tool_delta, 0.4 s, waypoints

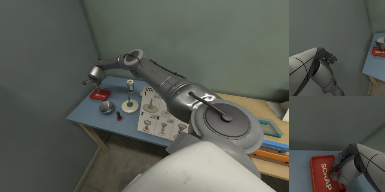R -390 537 631, 0 100 0, -55 0 83, 13, tips 16 34 134, 26 64 136, 7 64 135, -12 47 60. L -531 140 239, 0 100 0, 64 0 -77, 104, tips 9 10 133, 25 -112 135, 6 -113 135, -11 -113 131. Base. Head -39 44. Camera 613, 0 70 72, 100 0 0

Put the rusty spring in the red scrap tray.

R499500519500500500487t500504499i500498499m500498499r500500500 L500500500 B500500500
